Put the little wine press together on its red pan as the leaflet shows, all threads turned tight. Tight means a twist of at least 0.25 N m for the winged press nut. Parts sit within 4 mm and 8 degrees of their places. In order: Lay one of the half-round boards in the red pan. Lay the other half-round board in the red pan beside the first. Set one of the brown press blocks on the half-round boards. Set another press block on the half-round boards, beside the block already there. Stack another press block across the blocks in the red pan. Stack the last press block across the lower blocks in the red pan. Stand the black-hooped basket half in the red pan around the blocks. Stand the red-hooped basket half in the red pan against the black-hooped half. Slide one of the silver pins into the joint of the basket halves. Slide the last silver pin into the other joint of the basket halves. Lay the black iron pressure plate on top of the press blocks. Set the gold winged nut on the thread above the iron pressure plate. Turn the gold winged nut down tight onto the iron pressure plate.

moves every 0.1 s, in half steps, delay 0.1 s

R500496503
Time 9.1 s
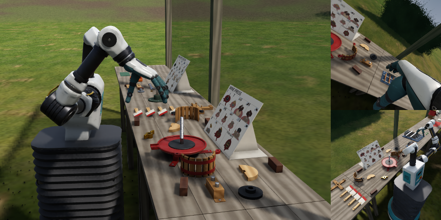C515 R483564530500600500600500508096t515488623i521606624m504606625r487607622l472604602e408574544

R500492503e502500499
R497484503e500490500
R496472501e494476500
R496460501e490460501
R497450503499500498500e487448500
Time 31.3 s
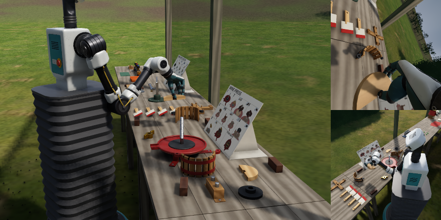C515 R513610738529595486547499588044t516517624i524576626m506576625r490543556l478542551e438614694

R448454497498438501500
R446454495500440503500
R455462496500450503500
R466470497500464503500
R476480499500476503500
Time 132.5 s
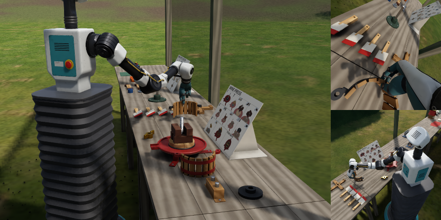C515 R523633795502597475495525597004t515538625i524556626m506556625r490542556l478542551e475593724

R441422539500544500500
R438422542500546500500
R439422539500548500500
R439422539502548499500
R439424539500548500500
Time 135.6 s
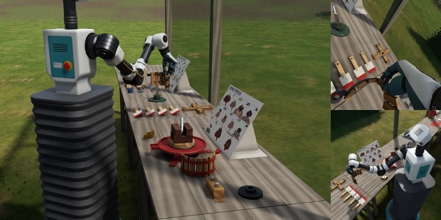C515 R503592793480597486580524555004t515538625i525555626m507557625r490543556l478542551e456584729

B462472464
B459470462
B458469460
B456469459
B456468458
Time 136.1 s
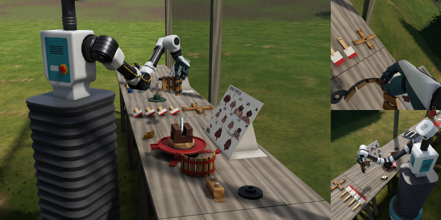C515 R522592751479597489587524544004t515538625i525555626m507557625r490543556l478542551e466584693

B457469459
Rt503519493 B456468459
B458470461
B460471462
B462473464
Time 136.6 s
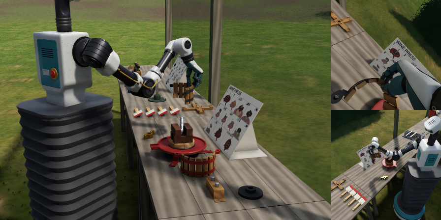C515 R534592703477597493592524530004t515538625i525555626m507557625r490543556l478542551e471583654

B465474467
B469477471
B473480474
B477483478
B482486482
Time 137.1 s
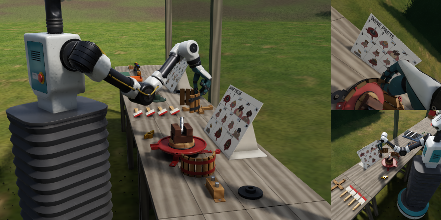C515 R539592666477597495595524520004t515538625i525555626m507557625r490543556l478542551e471583627

B487489487
B491493492
hold
hold
Rt504519493i497489495
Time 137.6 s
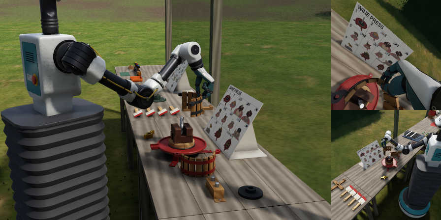C515 R540592654477597496596524517004t515538625i525555626m507557625r490543556l478542551e470583620

hold
hold
hold
hold
hold
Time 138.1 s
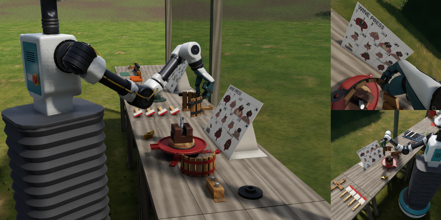C515 R540592655477597496596524517004t515537625i525555625m507556625r490543556l478542551e470583619

hold
R497508500
R497524500
R497548497500502500500
R499566498
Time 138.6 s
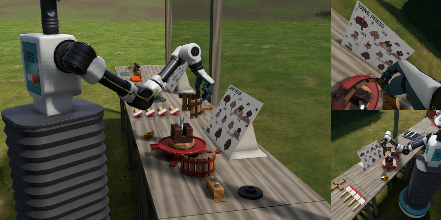C515 R540596655477597496596524517004t515537625i525555625m507556625r490543556l478542551e469586618

R499588498498502501500
R497596500498504501500
R496594498
R497580500
R499558498499502498500
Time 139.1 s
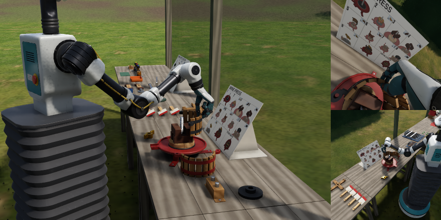C515 R540620654476597496596525514004t516537625i525555625m507556625r490543556l478542551e464595613

R499538498
R497522500
R497510500
R497502500
hold
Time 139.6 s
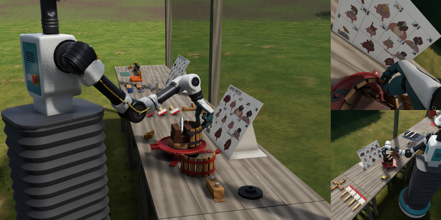C515 R540629654476597495596524513004t516537625i525555625m507556625r490543556l478542551e462596612

hold
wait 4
R497492500
hold
hold
hold
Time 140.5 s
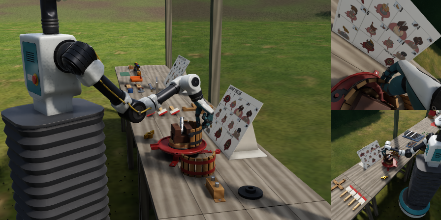C515 R540629654476597495596524513004t516537625i525555625m507556625r490543556l478542551e462596612

R487498500
R479502500
R475506498501500502500
R479506497
R485504497
R489504499
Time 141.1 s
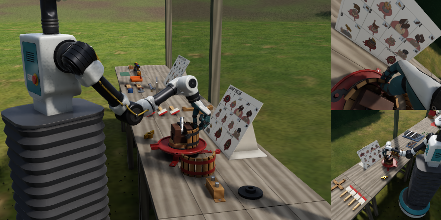C515 R536631653476597496596525513004t516537625i525555625m507556625r490543556l478542551e458599611

R493504501
R496504501
hold
hold
Rt502510497i498494498m499496499
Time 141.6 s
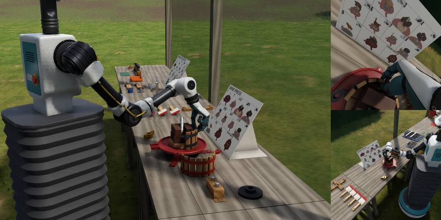C515 R535632653476597496596525513003t516537625i525555625m507556625r490543556l478542551e458600611

Rt501500500i500500501m500499500
Rt500498500i500502500m500502500
Rt500496500i500504500m500504500
Rt500495499i500508499m500508499r500499502l500499501
R497498500t500495499i500506500m500505500r500499504l500500503
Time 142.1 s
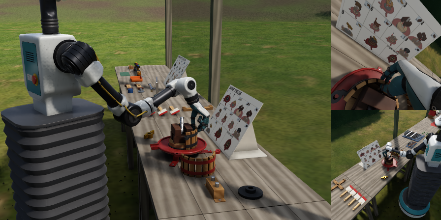C515 R535632653476597496596525513010t515533625i525558626m507559625r490543556l478542551e458600611

Rt500498500l500499503
Ri499501500r500499506l501497504
Rt500501500r500499505l501498505
R498496501r500499505
R501496502r500500502
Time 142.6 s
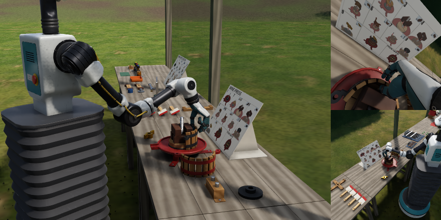C515 R535632653476597496596525513018t515531625i524563625m507563625r490541564l479539557e458600611

R501494502r500500502l500500501
R500490500
R497484500
R497478500
R497472500
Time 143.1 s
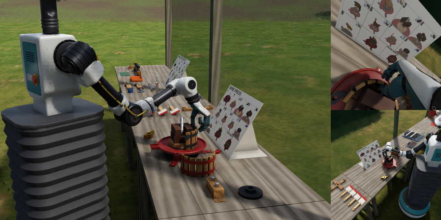C515 R536631653476597496596525513017t515531624i524563625m507563625r490541566l478539559e459599611

R500464500
R504454502
R506458500
R503476500
hold
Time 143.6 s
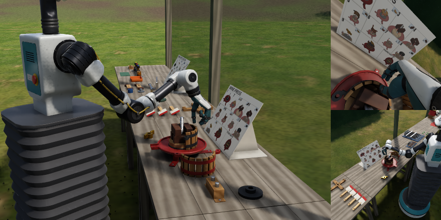C515 R537622654476597496596525513017t515531624i524563625m507563625r490541566l478539559e461596613

hold
hold
R497486497500496497500t500488500i500512500m500512500
R497476490499492496500t500485500i500514500m500514500
R494478471502480490500i500512500
R493486454504466486500t500494500
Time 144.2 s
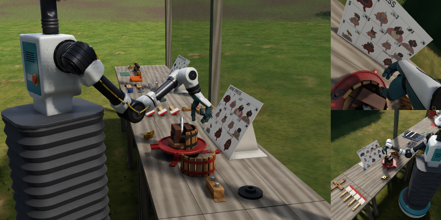C515 R537619652478597495596523517040t515520624i524574625m507574625r490541566l478539559e461598611

R493496436507454481500
R495498426510448478500
R493504420512444477500
R494506421515444477500
R494510424516446481500
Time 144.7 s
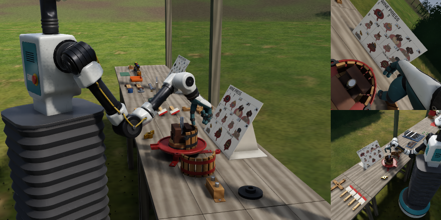C515 R537620634499600497581503558046t515516624i524577625m507577625r490541566l478539559e459609579

R495510429518450485500
R494510431518452487500
R494510437518456490500
R496510443518460493500
R497510447518464493500
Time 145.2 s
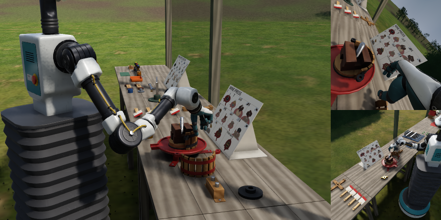C515 R536623617509599514548483586046t515516624i524577625m507577625r490541566l478539559e465594532

R500508453515468496500
R502508459513472497500
R505508462513474497500
R502510462512474498500
R501510460513474500500
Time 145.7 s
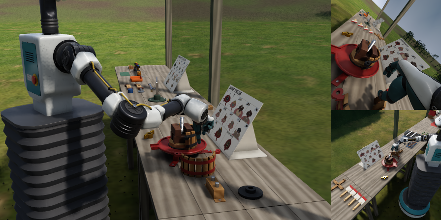C515 R536626606508596528522470593046t515516624i524577625m507577625r490541566l478539559e471571516

R499510459513472500500
R501510460513470500500
R499512459516468500500
R499518456517466501500
R498522454517466501500
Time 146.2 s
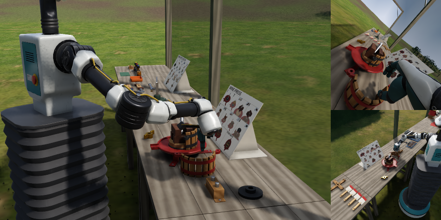C515 R536630595500591541498459591046t515516624i524577625m507577625r490541566l478539559e474571518

R497526469513474502500
R497526481507484502500
R496520493
R496512498
hold
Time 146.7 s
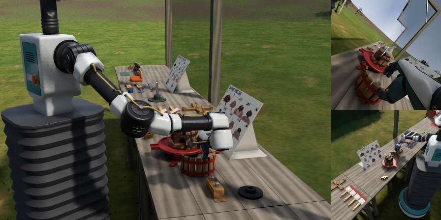C515 R536636589491587548484451586046t515516624i524577625m507577625r490541566l478539559e475579526

hold
R498498501
hold
hold
hold
R500512503500498500500t500507500i500495500m500495500
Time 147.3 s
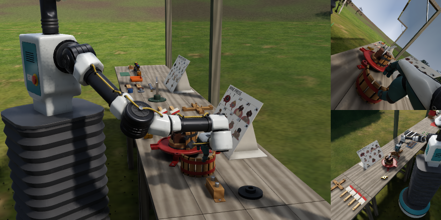C515 R536637589491588547484452586046t515516624i524577625m507577625r490541566l478539559e475579526

R500526503
R498532504t500506500i500495500m500495500
R498528501t500505500i500495500m500495500
R498516501t500504500i500495500m500495500
Rt500504500i500495500m500495500
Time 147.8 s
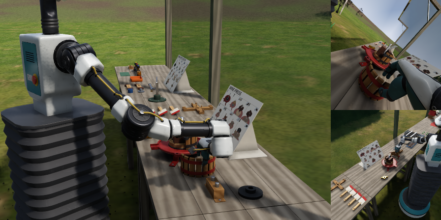C515 R536644589491588548484452586031t515524625i524570625m507570625r490541566l478539559e475584532

Rt500505500i500495500m500495500
Rt500505500i500495500m500495500
R497496500t500505500i500495500m500495500
Rt500505500i500495500m500495500
Rt500505500i500495500m500495500
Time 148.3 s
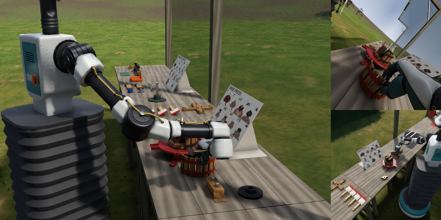C515 R536644589491588547484452586016t515531625i524562625m507562625r490541566l478539559e475584532

Rt500505500i500495500m500495500
Rt499500500i500495500m500495500
Rt500502499i500499499m500499499
Rt500510497i499497498m499497498r500500499
Rt501518494i499494497m499494496r500500497l501501498
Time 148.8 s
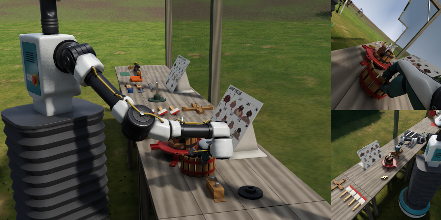C515 R536644589491588547484452586010t515534625i524558625m507558625r490541566l478539559e475584532

Rt502521493i498492497m499491496
Rt502519493i498491497r500500497l501501497
Rr500500497
Rt502517494l500500498
R497492503r500500497l500500498
R498484501
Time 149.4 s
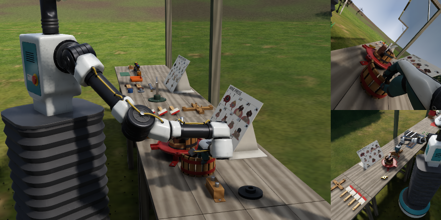C515 R536644589491588547484452586007t515536624i523558625m506557625r490541561l479540555e475584532

R503472500502502499500r500501497l500501498
R522460505502510499500
R547454510500518500500r500501497l500501498
R575450515500528500500
R591448518500536500500
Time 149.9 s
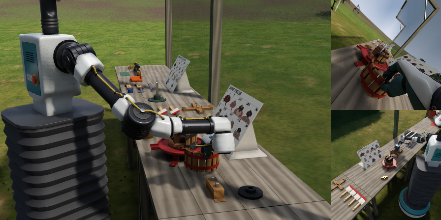C515 R543636590495588548491452587007t515536624i523557625m506557625r490542557l478541552e478581532

R595448522500544500500r500501499l500501499
R593446521500548500500
R589444519500556500500
R581442518502560499500
R556446513500554497500
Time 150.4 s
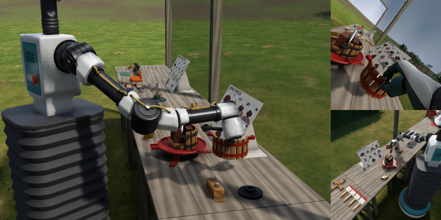C515 R569624595514588545528452583007t515536624i523557625m506557625r490542556l478542551e481579534

R532454510500546497500
R515462508500540497500
R509464508502538499500
R502466506502534499500
R495470507502530499500
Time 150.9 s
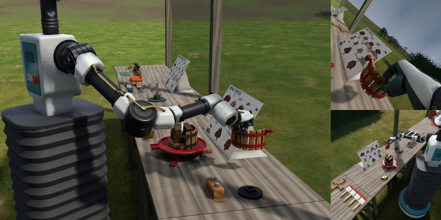C515 R577614596531588537557452566007t515536624i523557625m506557625r490542556l478542551e476581529

R491472505500528500500
R488472505500528500500
R480470501500530500500
R472468500500532500500
R464466501500536497500t501517494i499492497r499501499
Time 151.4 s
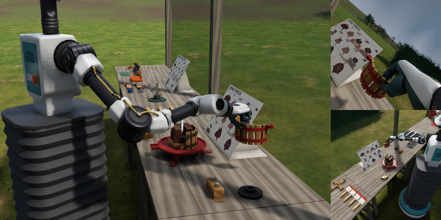C515 R575608596539588527573452550007t515536624i523557625m506557625r490542556l478542551e471585527

R457464499500538497500
R436460496500546500500
R415454493500552500500
R399452491502554499500
R394456490500548500500
